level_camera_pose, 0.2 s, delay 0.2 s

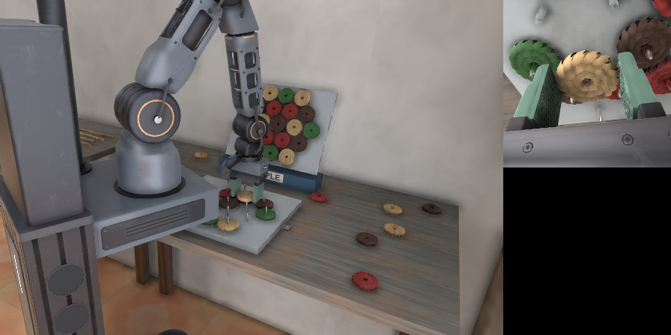R 13 451 933, 0 100 0, -89 0 46, 55. Base. Camera 524, 2 37 93, 100 -6 0
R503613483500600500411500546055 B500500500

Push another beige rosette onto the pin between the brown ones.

R503618483500600500411500546045
